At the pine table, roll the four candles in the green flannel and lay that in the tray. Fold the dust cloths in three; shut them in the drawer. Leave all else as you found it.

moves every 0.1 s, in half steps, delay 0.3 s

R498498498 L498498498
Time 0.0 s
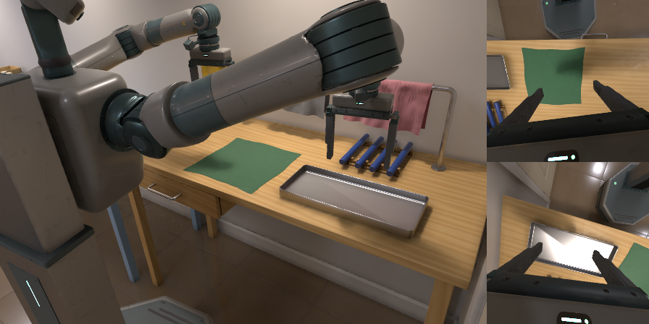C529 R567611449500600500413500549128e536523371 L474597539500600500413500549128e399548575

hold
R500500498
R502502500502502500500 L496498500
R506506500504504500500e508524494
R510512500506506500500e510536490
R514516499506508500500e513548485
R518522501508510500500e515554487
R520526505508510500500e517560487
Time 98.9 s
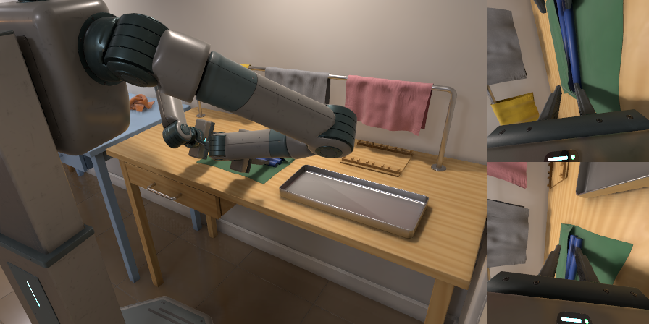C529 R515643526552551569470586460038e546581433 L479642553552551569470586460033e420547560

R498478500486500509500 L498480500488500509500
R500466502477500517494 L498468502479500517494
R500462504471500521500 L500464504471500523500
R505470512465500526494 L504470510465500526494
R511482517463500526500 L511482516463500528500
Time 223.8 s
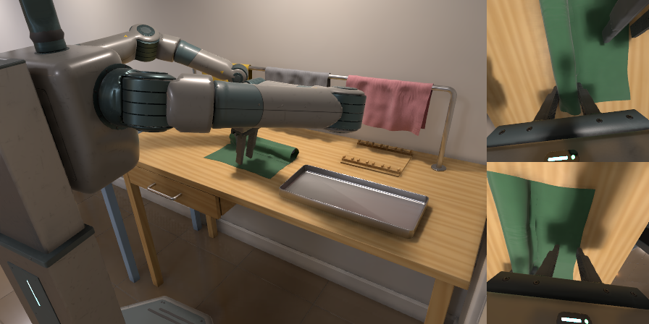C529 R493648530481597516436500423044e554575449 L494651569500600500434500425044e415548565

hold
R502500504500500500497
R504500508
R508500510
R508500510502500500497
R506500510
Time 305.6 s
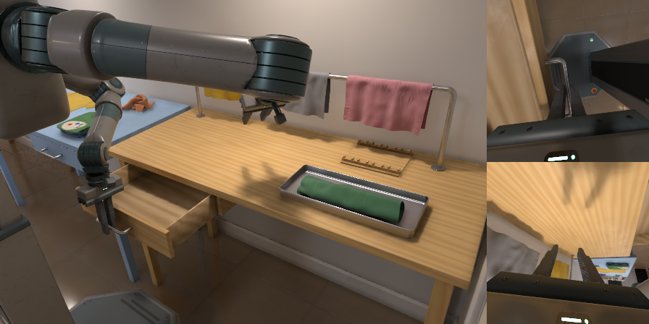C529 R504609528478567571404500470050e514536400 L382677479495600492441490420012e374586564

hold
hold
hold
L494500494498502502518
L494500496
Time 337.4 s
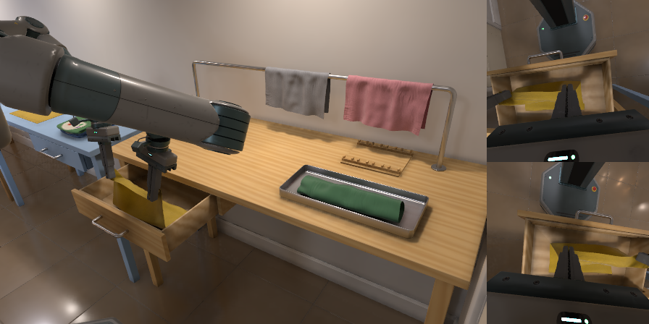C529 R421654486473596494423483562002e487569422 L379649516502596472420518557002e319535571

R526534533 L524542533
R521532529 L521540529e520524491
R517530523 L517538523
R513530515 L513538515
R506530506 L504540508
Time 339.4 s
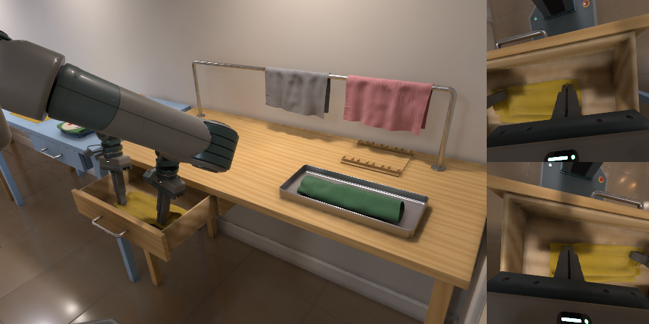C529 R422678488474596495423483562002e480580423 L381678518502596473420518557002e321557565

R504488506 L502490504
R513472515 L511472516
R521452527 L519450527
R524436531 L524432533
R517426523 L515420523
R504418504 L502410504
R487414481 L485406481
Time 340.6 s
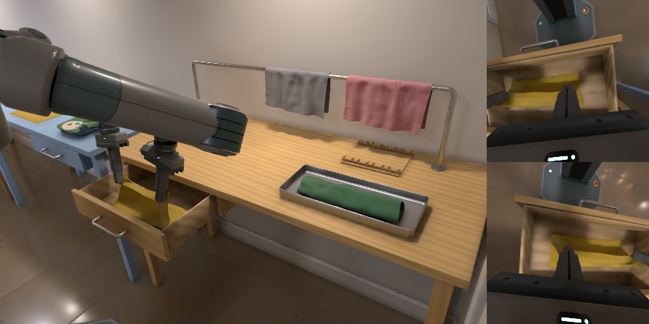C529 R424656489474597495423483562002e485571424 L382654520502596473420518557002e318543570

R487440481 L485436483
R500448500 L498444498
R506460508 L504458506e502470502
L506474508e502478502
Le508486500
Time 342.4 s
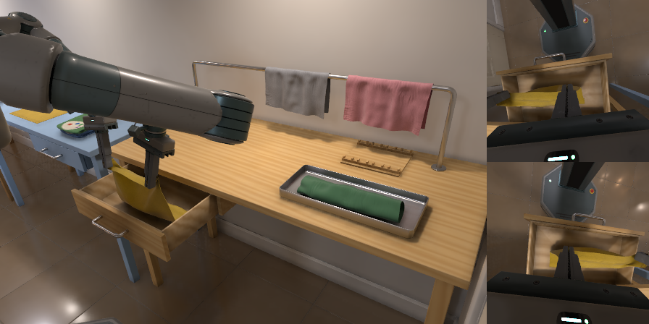C529 R421642486474596494423483562002e489564422 L379639517502596472420518557002e314531572

R528546537e487512525 L528552537
R530546537e485512525 L530550537
R530544539e483514525 L530552537
R528544537e483514525 L528548537
R526540533e483516525 L524546533
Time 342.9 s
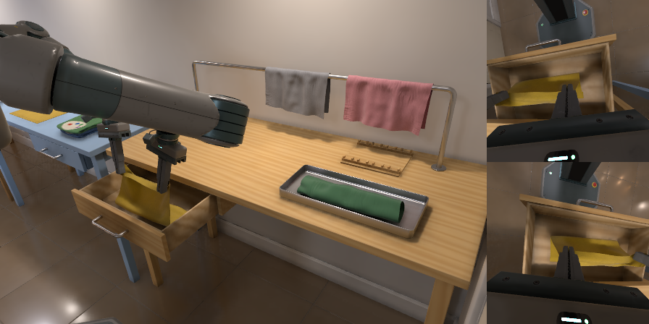C529 R427652494474596494423483562002e487567426 L385650525502596472420518557002e318538571

R517528521 L517530523
hold
hold
hold
hold
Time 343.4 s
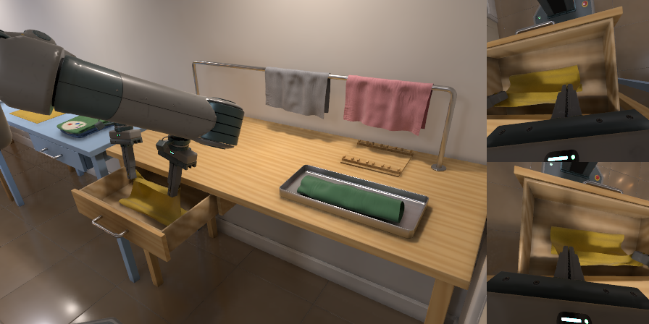C529 R433661501474596494423483562002e484570430 L391660531502596472420518557002e322545569

hold
hold
R498510496 L496512496
R494522492 L494524492
R487532485 L487534485
R483534479 L483536479
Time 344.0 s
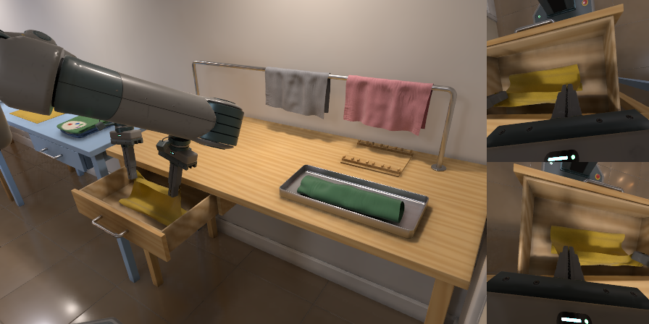C529 R433661501474596495423483562002e483570430 L391660532502596473420518557002e323545569

R481534473 L479536473
R476534469 L476536469
R476532467 L474536467
R474532467 L474536465
R474532465 L472536465e502522492
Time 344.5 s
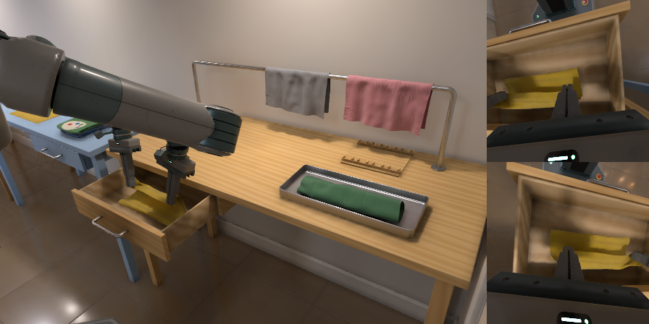C529 R430668498474596494423483562002e482574429 L388667528502596472420518557002e323550568

R474532465 L472536465
R474530467 L474532467
R476530469 L477528471
R483520479 L483520479
hold
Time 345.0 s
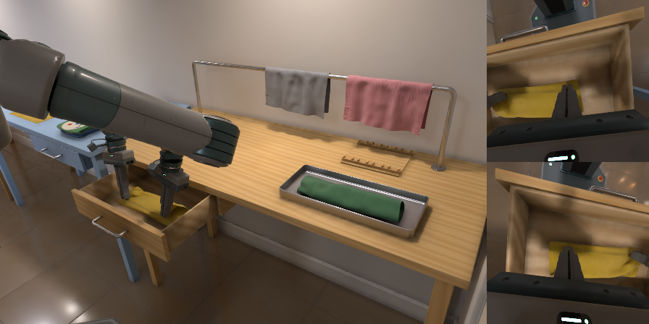C529 R425675491474596494423483562002e481578425 L383675521502596472420518557002e322555566

hold
hold
hold
R500500498500500500524 L498498498500500500524
hold
hold
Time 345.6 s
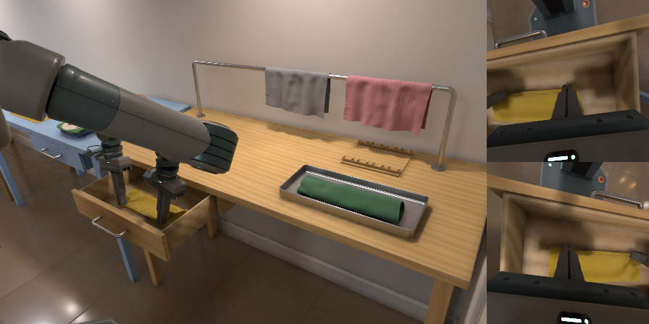C529 R422678488474596495423483562002e479581423 L381678518502596473420518557002e322558565

hold
L498498500
R500498498 L498498502
R504498496 L494498504
R508498492 L490498506
R513498487 L484498509
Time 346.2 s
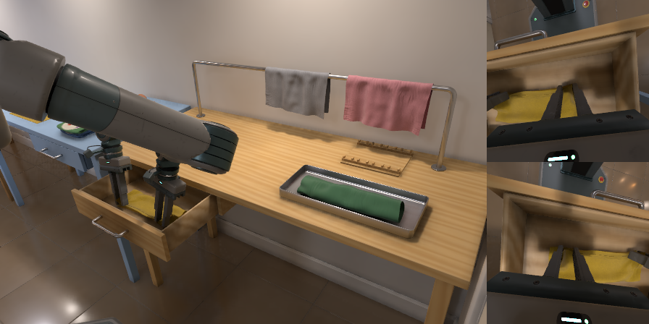C529 R423678488474596495423483562026e479581423 L380678518502596472420518557026e321558565

R517498483 L479500511
R521498479 L475498513
R523496477 L473498515
R523494477e515486481 L471494517
R525490479 L473490517
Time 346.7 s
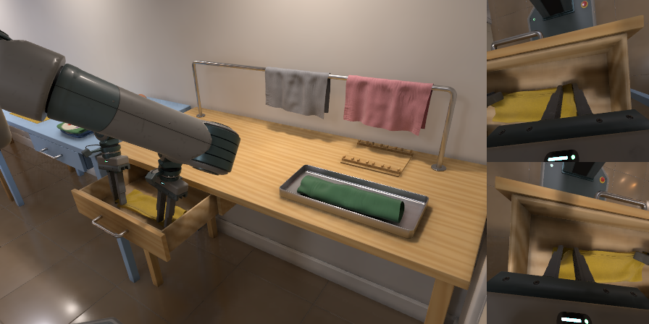C529 R425678486474596495423483562026e480580421 L378678520502596472420518557026e319557566

R521478483 L477478515
R517458487 L481458513
R512434491 L488436511
R508414498 L496414508e485440519
R506398502 L502400506e487430519
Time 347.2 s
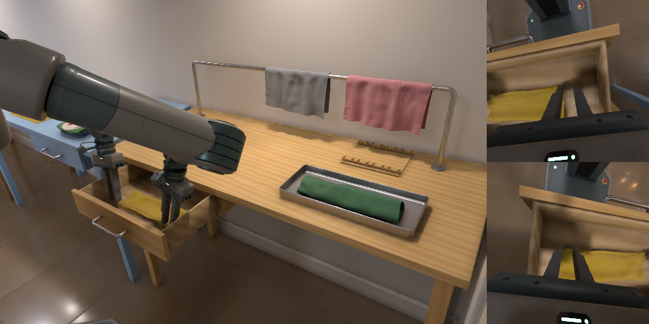C529 R430676482474596495423483562026e484578416 L373676524502596473420518557026e314555568

R504388506 L502388506e485422519
R502404506 L502404504
R500440502 L500438502
R498474498
hold
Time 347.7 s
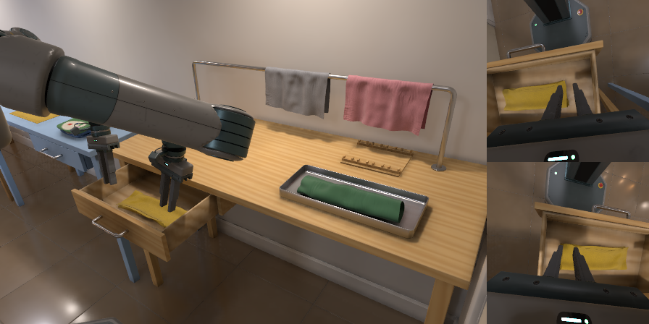C529 R432657482474596495423483562026e489569414 L372657526502596473420518557026e309543571

hold
hold
R506480508506498498508 L504480508506502494508
R515458517514494493500 L513458517509506488500
R526428535525490489500 L526426535517510477500
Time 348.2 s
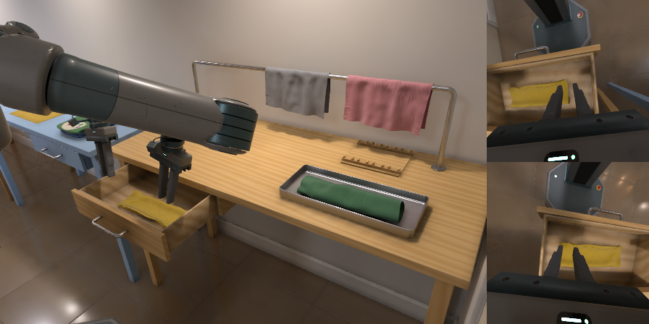C529 R432652482474596495423483562026e491566414 L372652526502596473420518557026e308538572

R534408544533486486500e525446481 L534408544523514471500
R543404556539482484500 L543404558526516467500
R549412564541482484500 L547412564526518465500
R555428569541482484500 L554428574526518465500e458462502
R562440575543482484500 L556440577526518465500
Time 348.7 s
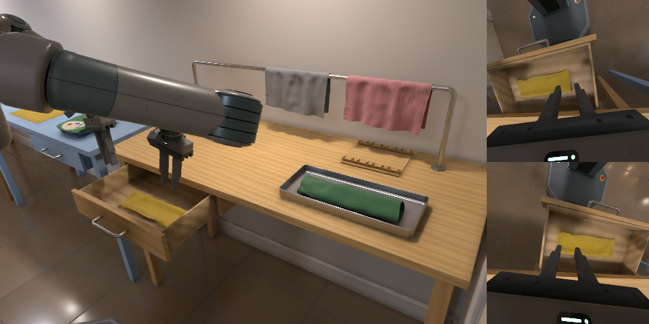C529 R436641488480598507419479554034e493561412 L377641532513597482426522564034e303532573

R564450579543482484500 L560450583526518463500
R566456581543482484500 L560456585526518463500
R566460583541482484500 L560462587526518463500
R564464583541482484500e503494484 L560466587528516463500e474510495
R566466583543482484500e501496486 L560468587528516463500e478516495
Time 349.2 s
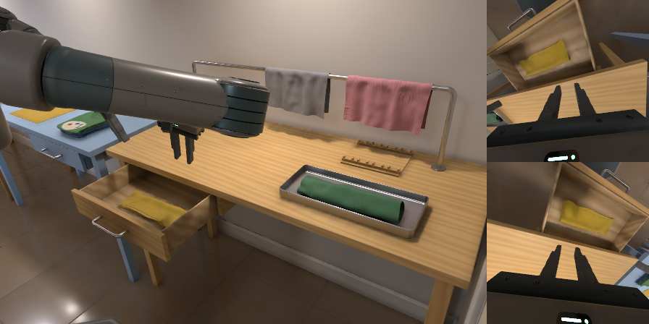C529 R449627503488593534410475536034e497553406 L388627548536593497442526577034e294524574

R566470583543482484500 L562470587528516463500
R568474583543482482500 L562472587526518463500
R566478583543482482500 L562476587526518463500
R566482581543484484500 L562478589526518463500
R566484581543484484500 L562482587528516463500
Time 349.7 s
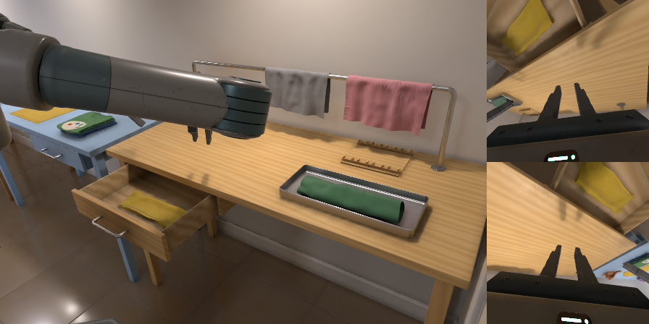C529 R463620521491580559404478516034e497552402 L401620566560580508458523588034e287526573

R564486581543482484500 L562484587528516463500
R562488581541482484500e496502536 L560486585526516463500e510578490
R555490571537484486500e500488546 L554488578524516467500e516572489
R549492564533488488500e503468558 L545490568521512471500
R545492554531490488500 L541490558519510473500
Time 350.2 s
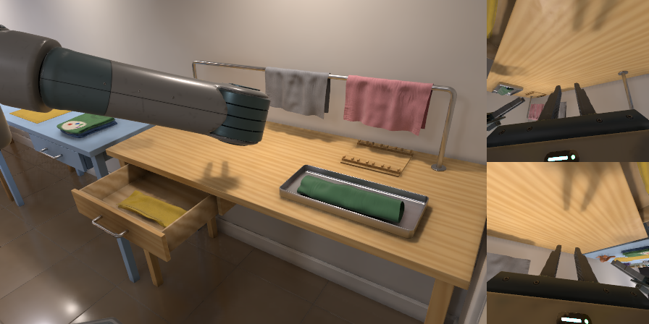C529 R476617538490560579401487497034e496555402 L415617585579560512475513596034e286535572

R542490548527492489500 L536490550517510477500
R538490540524492491500e498446578 L530492545515508479500
R525490527516494493500e495468556 L521494529511506485500
Re496486532
R500496502
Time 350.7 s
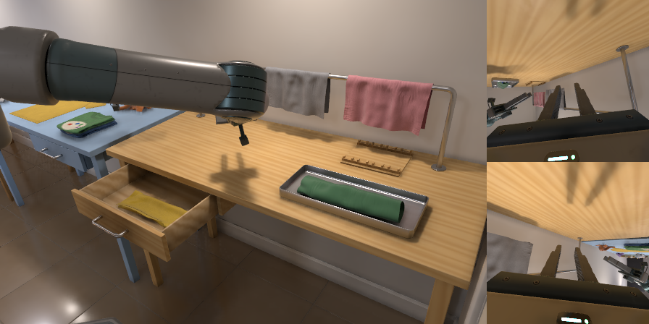C529 R487616551487541590401497486034e497548414 L424615599590542511487503599034e290547571

L498496498
hold
hold
hold
hold
